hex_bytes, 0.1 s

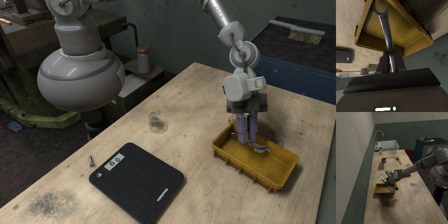R 213 440 398, 5 81 -58, 100 -1 7, 17. Camera 528, -1 65 76, 100 1 0

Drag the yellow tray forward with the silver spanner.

8A779B78E7CB7F678FFFF
